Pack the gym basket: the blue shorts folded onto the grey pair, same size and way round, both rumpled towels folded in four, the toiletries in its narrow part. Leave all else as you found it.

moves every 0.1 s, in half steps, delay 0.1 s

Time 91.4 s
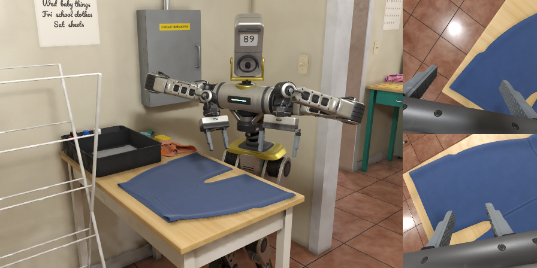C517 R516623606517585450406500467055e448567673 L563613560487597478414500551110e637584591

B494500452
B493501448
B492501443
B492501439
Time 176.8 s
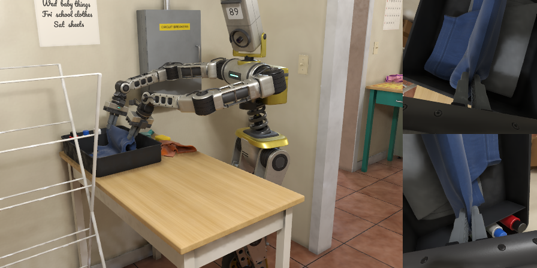C517 R385630706468592477427461444007e460566760 L419629663452587512571530563007e503578613

hold
hold
R511512508503500496500 L509512505501502496500
R520524515505498491500 L518524513504502490500
R523530520506498489500 L524530518504502488500
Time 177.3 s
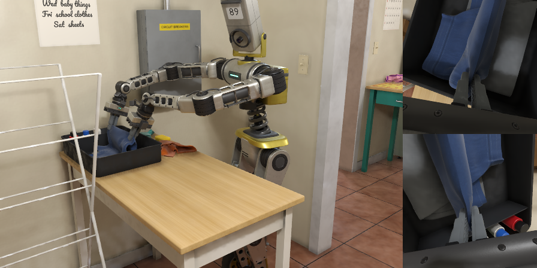C517 R387631707470593479426463443007e460566760 L420631664454588513572529563007e503579613

R522530518505500491500 L524528518504502490500
R522530518507500491500 L524530516504502490500
R522528518507500491500 L522530516504502490500
R522528518507500491500 L522530516504502490500
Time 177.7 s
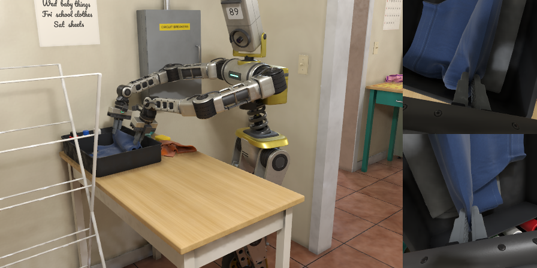C517 R391638711477596483424472441007e461568761 L425638668461590516575521563007e504582615

R524530518508500489500 L522528518504502490500e501506508
R525530520508500487500 L524530518504502488500
R525532520510500485500 L526532518504502486500
R527534520510500485500 L529534521504502484500
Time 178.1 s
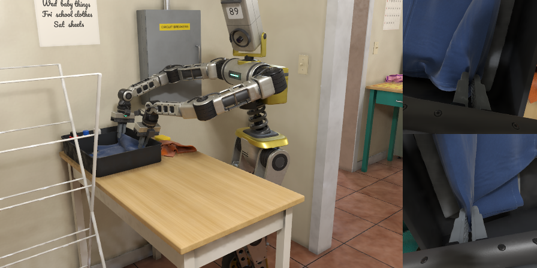C517 R397644715486598489422482440007e461569761 L430644672468593519577513562007e504584617

R527532520510500487500 L527532520504502484500
R525532520507500491500 L526532518
R520532517 L522530516
R513522510 L513520508
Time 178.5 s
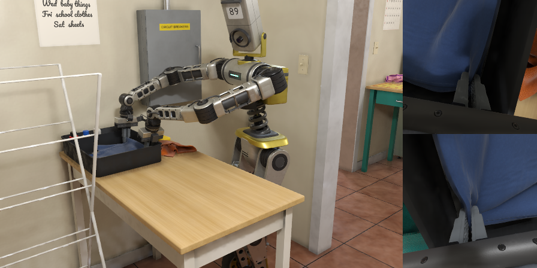C517 R402650719493600494421491439007e461572761 L435651676476595522579506561007e505588620

hold
hold
hold
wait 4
R501510504502500498518 L500504500500500498518
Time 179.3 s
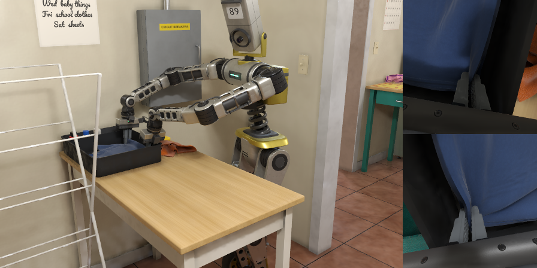C517 R403652720492600494421490439008e462572762 L437653677476594522579506562007e505590620

R499512504 L498506500
L494504499
R496504497 L494502497
R496506497500502498500 L494502497
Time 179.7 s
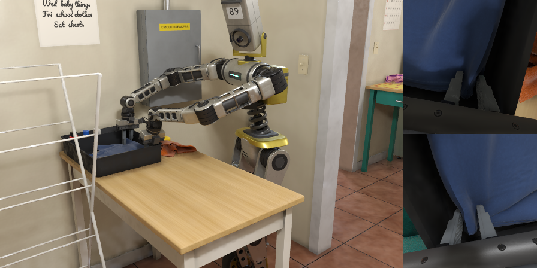C517 R403653720493600495421491439025e462573762 L436653677476595522579505561025e505590621

R496502497 L494498497
R496482497 L496478497
R496460497e497474506 L496456499
R498446498 L498444500
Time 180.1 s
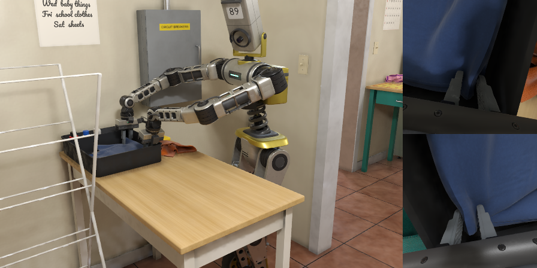C517 R403653720494600495421492440025e462573761 L436653676477595522579505562025e505589620

R498440498500500500518 L500442498500500498519
R493432495 L504434490497500495500
R487424490 L506426485495500495500e491454482
R485420490 L509422479495500495500
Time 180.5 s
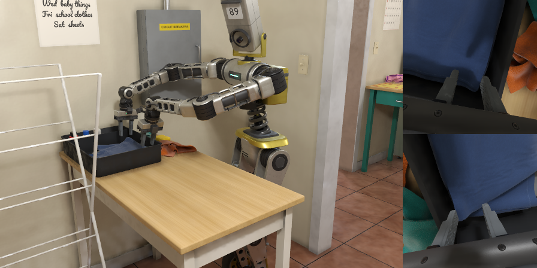C517 R402639719494600495421492439044e462566763 L435638675478595521579505562044e503583617

R487426490 L509426479495500493500
R493456493 L506454489
R496486497 L501486496498500498500
R498500500
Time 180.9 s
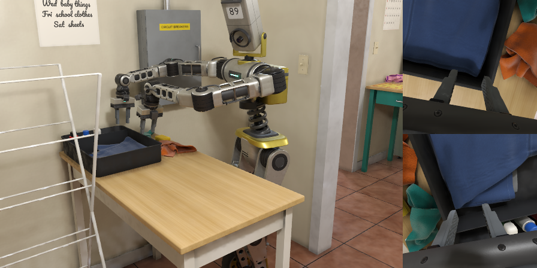C517 R399625718494600495421492440044e461561762 L437624671481596518579504561044e502575614

hold
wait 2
L500502502
R500502500
hold
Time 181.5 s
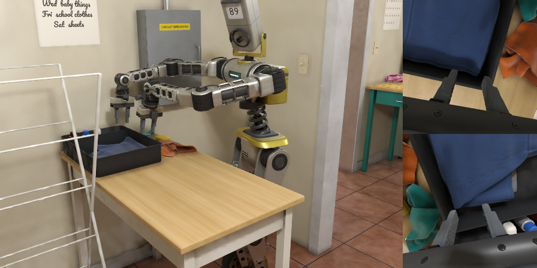C517 R399625717494600495421492439044e461561762 L437624671482597518579504561044e502575615

hold
hold
R494536501505500497465 L487538506502502500464
R489572504507500493500 L474576512506502499500
R485588504507498493500 L468592513508500499500
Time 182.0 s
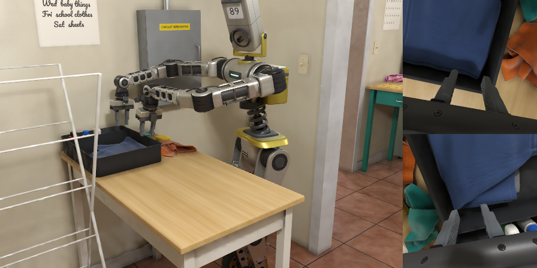C517 R398630718496600497421495439023e460562760 L435630672482596519579503561026e502576616

R489584504505498493500 L470588514508500501500
R501580508e497534469 L490582513
R512572512 L508572513
R516546515 L516546513500500500500
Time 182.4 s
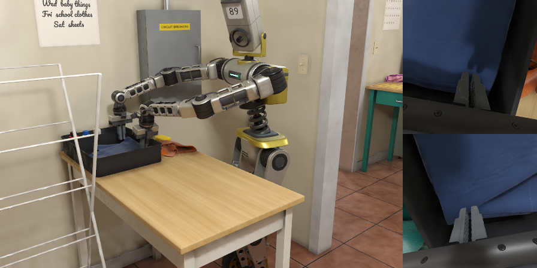C517 R397648719500600500421500438007e458571751 L431648675482596523579500561006e503585626

R516520513 L516520513
R517508511 L517510511
R516510513 L517510511
R516510513 L516508513
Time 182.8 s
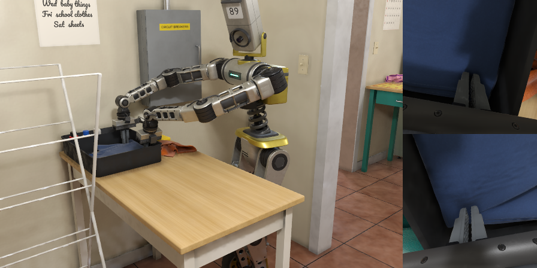C517 R401653722500600500421500439007e460573755 L435653678482596523579500561006e504589626

R514504512 L516506513
R509478507 L513484508e496490487
R502452502 L506456503
R498438498 L500440500
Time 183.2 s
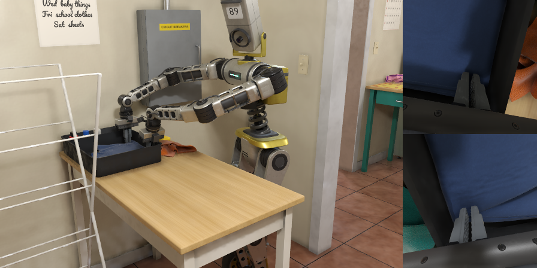C517 R403651724500600500421500439007e461572759 L437651680482596523579500561006e504589624

R498442498 L500440500
R500464500 L498464500
L498488500
R500500500
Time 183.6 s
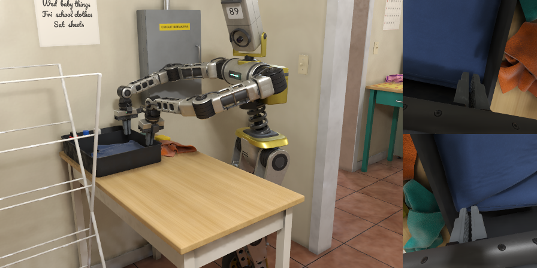C517 R403641724500600500421500439007e461568762 L437641679482596523579500561006e503584621

hold
hold
hold
R506478499498502500526 L513478496498496498527
R512452498496506501500e507474523 L524456492499490496500
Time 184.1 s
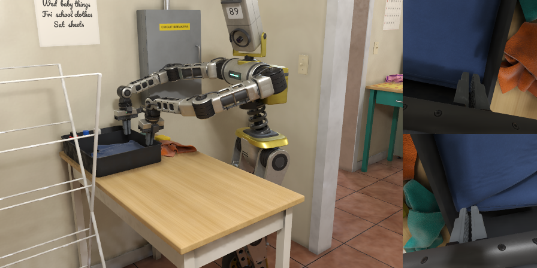C517 R403641724500600500421500439007e461568762 L437641680482596523579500561006e503584621

R517440497494506501500e510468528 L528446488499488496500
R519446497492506501513 L530452490499488494513
R521466497492510499500 L532470503499482492500
R525484496494516499500 L536490516501474492500
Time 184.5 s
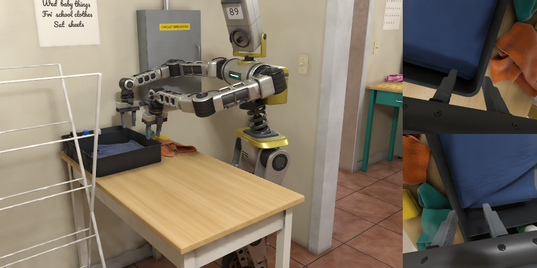C517 R406630723499600496419497442046e464562768 L443631677484596521574498567046e503580615

R527492494494518499500 L539500520504470490500e503502494
R527492494492516499500 L540502518504470490500
R527494494492516497500 L539500520503472492500
R529494496492518497500 L539500520504472490500
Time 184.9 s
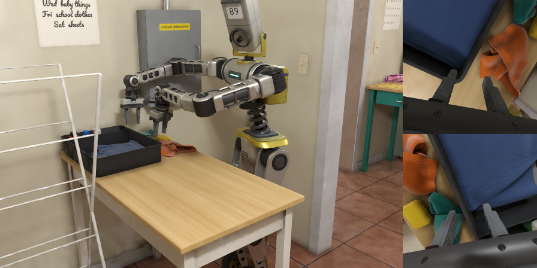C517 R412627722499600491412494453046e467561774 L451630681486597519558492581046e503580614

R529494494492518499500 L539500520504470490500
R527492494492518499500 L539500522502470490500
R527492494492516499500 L539500522502472490500
R527492496494516499500 L539500520503472492500
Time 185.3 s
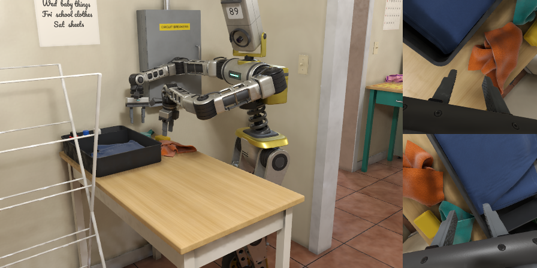C517 R418625721498599485406493465046e470561779 L460630686488598518538487592046e504583615

R527492496494518497500 L539500520503470492500
R527492494492518497500 L539502520504470490500
R530496492490518496500 L539512524502470490500
R533500493490520496500 L538524528499470492500
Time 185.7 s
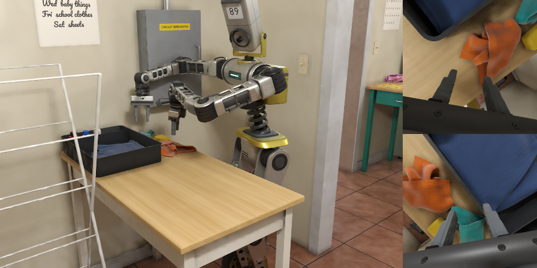C517 R424624720497598480403493478046e474561784 L468630690490598518516483597046e505586616

R533502493491522495500 L538528530499470492500
R533500493491522495500 L538528530499470492500e502516525
R533500493489522494500 L538530530499470492500
R533500495489522494500 L538528530499470492500
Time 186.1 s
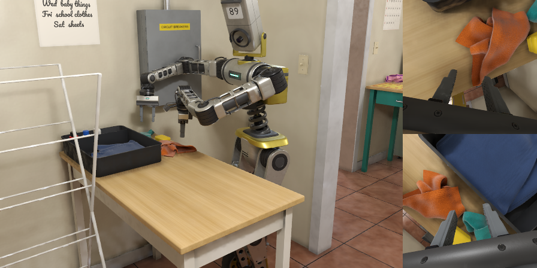C517 R432624718497596474400495495046e479561788 L477635697492598516492484598046e506590621

R533500493491522495500 L538528530499470492500
R531500493492520497500 L534526528497472491500
R519500497494512497500 L522516518499482496500
R506500499
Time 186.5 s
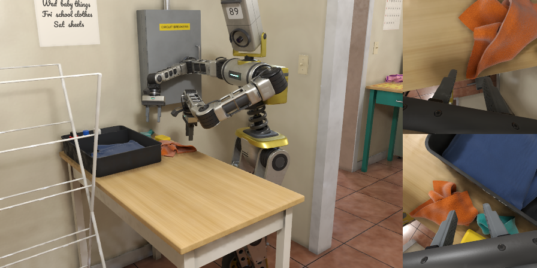C517 R439624717495594468401499512046e484562793 L485642703495599513469486594046e507595627

hold
L500500498
L500500500500504500494
L502504502499516504500
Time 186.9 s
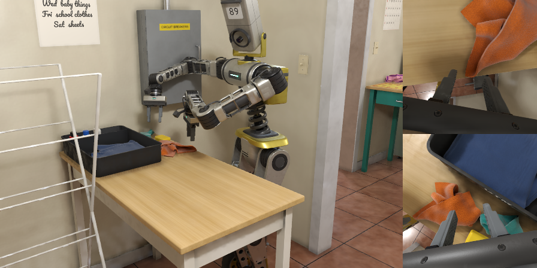C517 R440624717496594466401500513046e484562793 L486642704495599513467486593046e508596628

L502506502501528508500
L504506503500534510500
L502506502500534512500
L501506504500534512500
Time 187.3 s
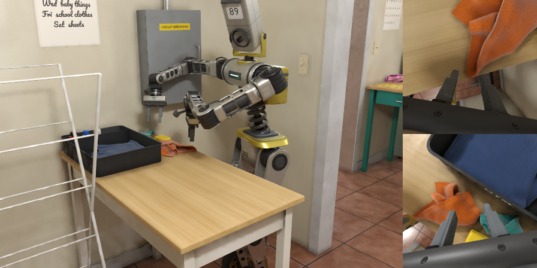C517 R440624717496594467401500513046e484562793 L486643705493599514485485598040e507595627

L504506503498534512500
L504506503498536510500
L503506505500536510500
L503506505500534510500
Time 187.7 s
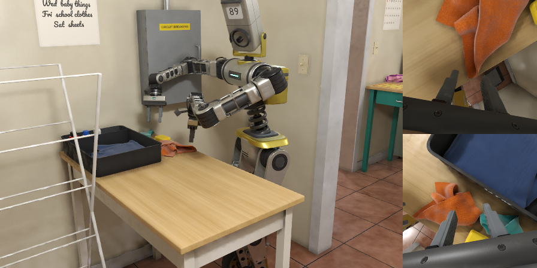C517 R440624717496594467401500513046e484562793 L487645705488598516512486598040e507594626

L504506503500534512500e495488491
L503506505500534512500
L503506505500534510500
L503506505500534510500
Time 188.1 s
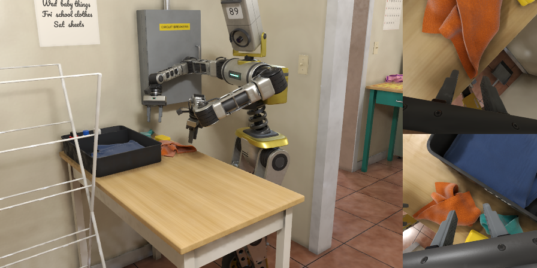C517 R440624717496594466401500513046e484562793 L488646706484597520539488591040e506592624

L504506503498534512500
L503506505498534512500
L503506505500534510500
L504506503500534510500
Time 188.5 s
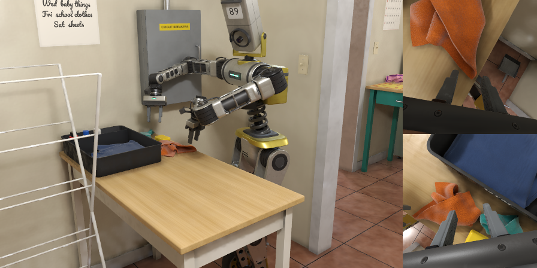C517 R440624717496594467401500513046e484562793 L488647707482595524562493578040e506591623

L503506505500534510500
L505506505500536510500
L505506505500536512500
L505506505500534512500e495486495
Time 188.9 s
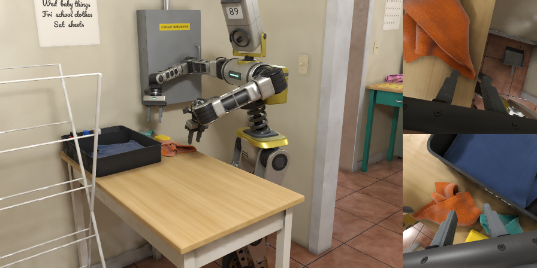C517 R440624717496594467401500513046e484562793 L489649708481594529581498559040e505590621

L503508505498530510500
L501516506499520506500
L499528508
L497532508
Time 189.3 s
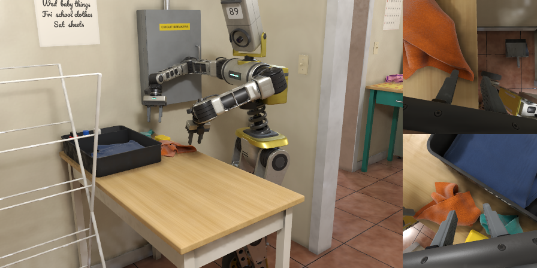C517 R440624717496594467401500513046e484562793 L490650709481593532591505541040e505588620

L499530508
L499518506
hold
hold
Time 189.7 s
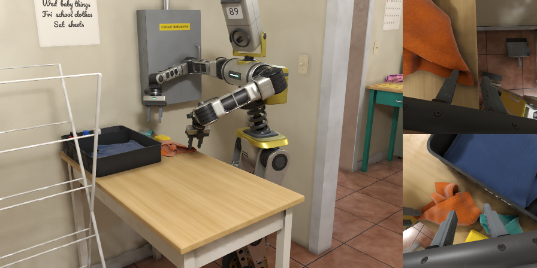C517 R440624717496594467401500513046e484562793 L490657711481593533592505539040e506591623

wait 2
L498508500
L498514500500498500500
L500516500
L500514500
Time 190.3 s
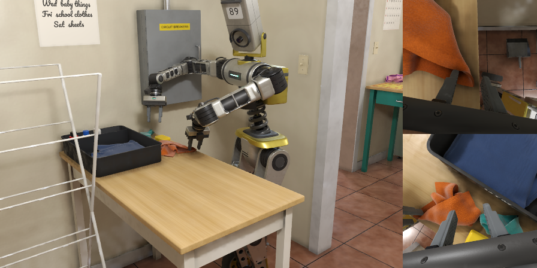C517 R440624717496594467401500513046e484562793 L489658711481593533592505540040e506592623

L500508500
hold
hold
L498504498500500500494
L494504497500500500488
